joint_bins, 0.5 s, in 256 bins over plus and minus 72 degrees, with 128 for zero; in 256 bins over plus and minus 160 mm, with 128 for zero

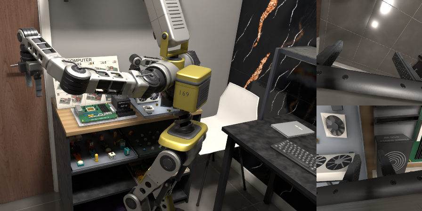R joints 53 53 -58 117 68 -99 80, 395 -227 110, 5 -2 -100, 42 91 1, 38. L joints 122 68 -103 81 -80 108 -99, 433 444 332, 0 0 -100, -92 39 0, 110. Torso joints 408. Base. Camera -513 1184 798, 42 -81 -41, -87 -49 7

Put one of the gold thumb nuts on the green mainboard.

105 174 129 148 129 164 91 72 128 128 128 128 128 128 128 255 128 128 128 128
